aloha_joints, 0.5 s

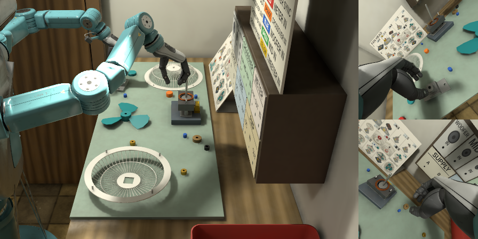R joints 108 2 -67 58 47 -95 59, 681 -33 1027, 0 0 -100, 98 -20 0, 24, tips 15 28 124, 24 66 125, 6 66 126. L joints 91 75 -72 107 77 -61 19, 557 363 908, 0 0 -100, -97 26 0, 36, tips 15 -22 125, 24 -72 126, 7 -72 125. Torso joints 192. Base. Camera 367 -1223 1671, 23 81 -54, 96 -26 1
[1.585, 1.307, -1.258, 1.868, 1.341, -1.064, 0.330, 0.37, 0.015, -0.022, 0.125, 0.024, -0.072, 0.126, 0.007, -0.072, 0.125, 1.883, 0.034, -1.169, 1.017, 0.824, -1.651, 1.028, 0.25, 0.015, 0.028, 0.124, 0.024, 0.066, 0.125, 0.006, 0.066, 0.126, 0.192, 0.000, 0.000, 0.000]

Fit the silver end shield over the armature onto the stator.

[1.512, 1.309, -1.287, 1.868, 1.287, -0.975, 0.348, 0.37, 0.015, -0.021, 0.125, 0.024, -0.072, 0.126, 0.007, -0.072, 0.125, 1.883, 0.034, -1.169, 1.017, 0.824, -1.650, 1.028, 0.25, 0.015, 0.027, 0.124, 0.024, 0.067, 0.125, 0.006, 0.066, 0.126, 0.192, 0.000, 0.000, 0.000]
